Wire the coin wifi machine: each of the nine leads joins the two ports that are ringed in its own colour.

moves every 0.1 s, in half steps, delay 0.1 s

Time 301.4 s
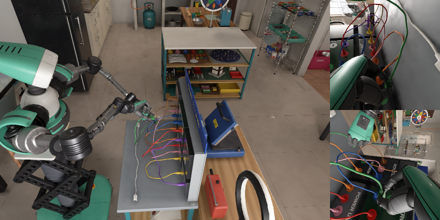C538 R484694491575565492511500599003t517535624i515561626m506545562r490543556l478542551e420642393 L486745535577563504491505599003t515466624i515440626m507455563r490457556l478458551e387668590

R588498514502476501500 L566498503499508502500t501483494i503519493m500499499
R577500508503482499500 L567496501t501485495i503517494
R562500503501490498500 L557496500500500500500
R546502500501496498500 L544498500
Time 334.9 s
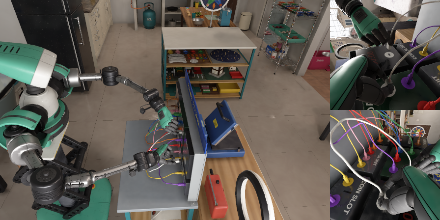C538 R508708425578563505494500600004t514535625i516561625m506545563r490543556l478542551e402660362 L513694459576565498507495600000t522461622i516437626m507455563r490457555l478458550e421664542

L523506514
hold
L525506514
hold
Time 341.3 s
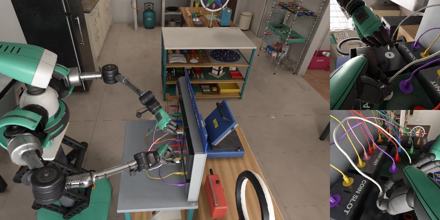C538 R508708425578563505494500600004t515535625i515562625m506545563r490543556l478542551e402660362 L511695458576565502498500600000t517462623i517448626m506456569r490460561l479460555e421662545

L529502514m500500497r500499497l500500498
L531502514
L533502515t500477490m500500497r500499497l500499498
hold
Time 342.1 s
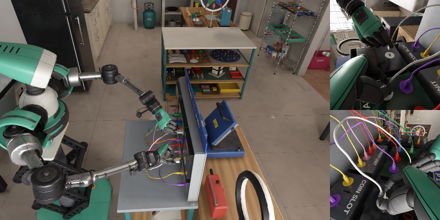C538 R510708426576564504495500600004t515535625i515562625m506545563r490543556l478542551e404660363 L511695458576565501498500600000t518462623i517448625m506455563r490458557l478459551e421662545

R515500505 L499500502t498500499i499498498m500501507r500503503l501503503
R508498501 L500498500t497512501i497485500r500501506l500501504
R507498498 Lt498516502i494479501m500500506r500501505l500501504
R507500498 Lt498516502i495482501m500500505r500500504
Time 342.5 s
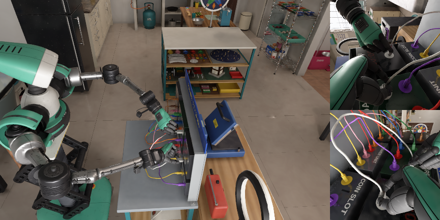C538 R513708427576565503495501600004t515535625i515562625m506545563r490543556l478542551e406660365 L511695458576565501498501600008t515470624i517437625m506457570r490460562l478460555e421662545

R509500499 Lt499508500i497494500m500501503
R509498499 Lt500501500i499500500m500500502r500500502l500500502
R509498499t500515495i502486496 Lt500498500
Rt500518493i503483494 Lr500500502
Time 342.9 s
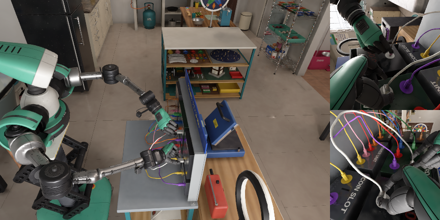C538 R514708427576565503495501600004t515535625i515561625m506545563r490543556l478542551e406660366 L510695458576565501498500600017t515476624i515431625m506457573r491460565l478461558e421662545

R506500500t501521492i504480493 Li500501500l501500502
Rt501523491i504478491
Rt501525489i503475489
Rt502527488i503472488
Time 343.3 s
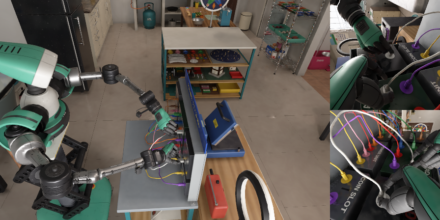C538 R514708426576565503495501600003t515536624i519561626m506545563r490543556l478542551e406660366 L510695458576565501498500600016t515475624i515431625m506457574r491460566l479461560e421662545

hold
hold
hold
hold
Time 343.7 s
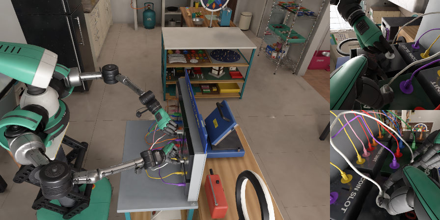C538 R514708426576565503495501600003t515536624i518561626m506545563r490543556l478542551e406660366 L510695458576565501498500600016t515475624i515431625m506457574r491460566l479461560e421662545

hold
R509500499500496500500
R509498497500492500500t504532485i504468484
R511498497496492499500t505533484i505467483
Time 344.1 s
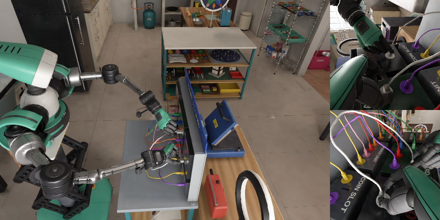C538 R514708426575566505492501600002t515536624i517561626m506545563r490543556l478542551e407661366 L510695458576565501498500600016t515475624i515431625m506457574r491460566l479461560e421662545

R513500498492494498500
R515498499492494498500 L502502501
R516498497494496498500
R514500496496498499500
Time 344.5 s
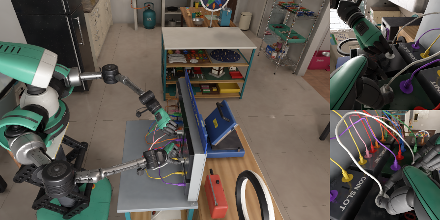C538 R515708426575565506488505599002t517536624i515561625m506545563r490543556l478542551e408661368 L510695458576565501498500600016t515475624i515431625m506457574r491460566l479461560e421662545

hold
hold
R514502496t501535482i507465481
R516502495t502537480i508463479
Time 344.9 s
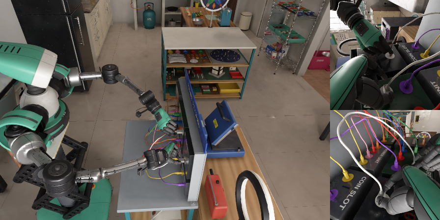C538 R515708426575566506487506599002t518536624i515561625m506545563r490543556l478542551e408661368 L510695458576565501498500600016t515475624i515431625m506457574r491460566l479461560e421662545

R518502495
R520500496t502537480
R518500495
R518498495
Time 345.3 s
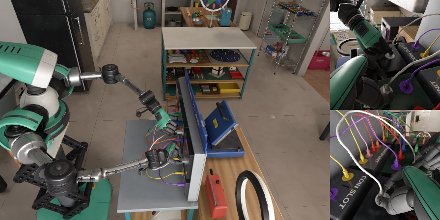C538 R516708426575566506487506599002t517537624i516562625m506545563r490543556l478542551e409662369 L510695458576565501498500600016t515475624i515431625m506457574r491460566l479461560e421662545

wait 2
Rt500535481
Rt503535482i507464481
hold
R519498494t502534483i507465482
hold
R516500495
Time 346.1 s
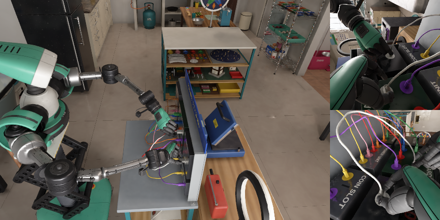C538 R516708426575566506486506599002t518537624i516562625m506545563r490543556l478542551e409662369 L510695458576565501498500600016t515475624i515431625m506457574r491460566l479461560e421662545

R509500497t501532483i506466482
R501500498e496490494
R494500500
R487500500
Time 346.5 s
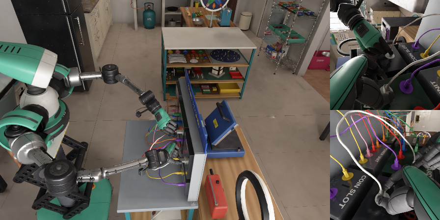C538 R516708426576565506487506599002t518537624i516562626m506545563r490543556l478542551e409661368 L510695458576565501498500600016t515475624i515431625m506457574r491460566l479461560e421662545

R487500502t502530486i505469485
Rt503531485i505468484
Rt504533483i506467483
hold
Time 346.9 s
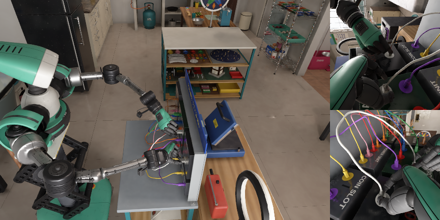C538 R516708426576565505488506599002t516537624i515562625m506545563r490543556l478542551e408660367 L511695458576565501498500600016t515475624i515431625m506457574r491460566l479461560e421662545

R491498501
R496498501
R497498501t504526489i505474489
Rt501509497i501491497
Rt500499500i500501500
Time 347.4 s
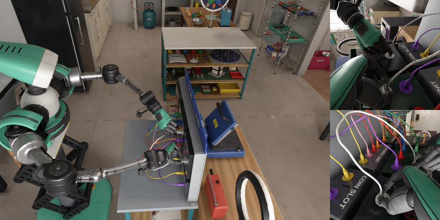C538 R516708426576565505488506599003t517536624i515562625m506545563r490543556l478542551e408661368 L511695458576565501498500600016t515475624i515431625m506457574r491460566l479461560e420662545

Rt500499500i500501500
R494496500t500499500i500501500 L497498501t500503500i500497500
R484488499t500498500i500502500 L485490499t500506500i500495500
R469478498t500493500i500505500m500500502r500499501l500499501 L472482501i500495500
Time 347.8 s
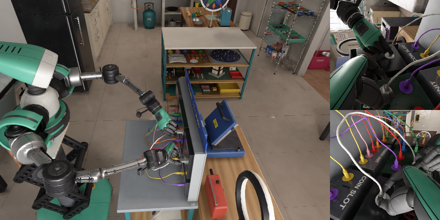C538 R514707426576565505488506599007t516534624i515565626m506545563r490543556l478542551e407660367 L509695458576565501498500600020t515477624i515429625m506457574r491460566l479461560e420662546

R451468495t499491500i500507500m500501504r500499502 L455470502
R435460492t499493500i500503500m500499505r500498506l500498505 L439462505
R421456483t499497500i500499500m500498507r500499504e438474452 L425458511e482472549
R416458473t500498500i500499500r500497504e429478452 L420458520
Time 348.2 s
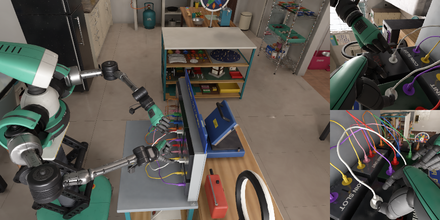C538 R502700424576565505488506599017t515525624i515570626m506544569r490541561l478540555e397655358 L498687459576565501498500600024t515481624i515426625m506457574r491460566l479461560e418658554

R412466467t500494500i500505500m500499505r500499505l501499503 L415466527
R411474465m500500502l501499503 L414474531
R415478464m500500502 L417478530
R425480467l500500502 L428480527
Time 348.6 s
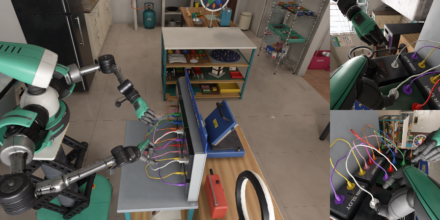C538 R483693416576564505488506599024t515520624i515574626m506543573r490540565l479538558e379656348 L480681465576564501498501600025t515481624i515426625m506457574r491460566l479461560e411655566

R458488474m500500501r500500501 L461488523
R494498479 L496496520
R523506487 L523504514
R535508495 L534508507
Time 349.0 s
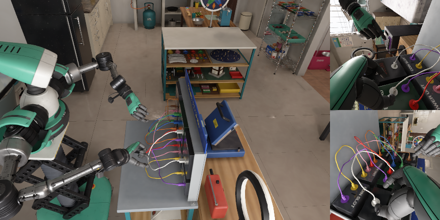C538 R479692412576565505488506599025t515520624i515575626m506543574r490540566l478539559e374658347 L476680469576565501498500600025t515481624i515426625m506457574r491460566l479461560e409655570

R525504500 L523504501
L506500500
hold
hold
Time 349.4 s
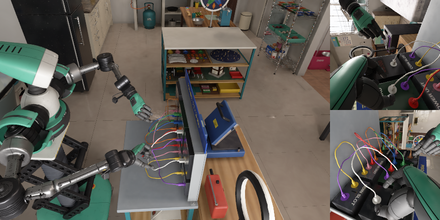C538 R483693412576565505488506599025t515520624i515575626m506543574r490540566l478539560e377657348 L479680469576565501498500600025t515481624i515426625m506457574r491460566l479461560e409655569

hold
hold
hold
hold
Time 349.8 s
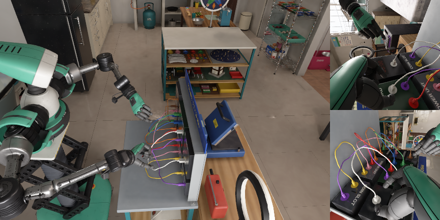C538 R483693412576565505488506599025t515520624i515575626m506543574r490540566l478539560e377657348 L479681469576565501498500600025t515481624i515426625m506457574r491460566l479461560e409655569

hold
hold
hold
hold
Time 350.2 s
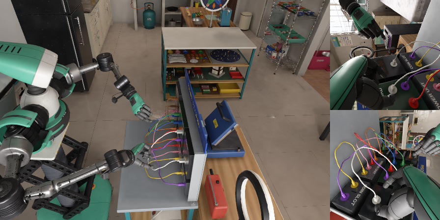C538 R483693412576565505488506599025t515520624i515575626m506543574r490540566l478539560e377657348 L479680469576565501498500600025t515481624i515426625m506457574r491460566l479461560e409655569

hold
hold
hold
hold
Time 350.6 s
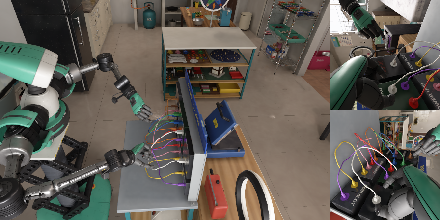C538 R483693412576565505488506599025t515520624i515575626m506543574r490540566l478539560e377657348 L479680469576565501498500600025t515481624i515426625m506457574r491460566l479461560e409655569

done
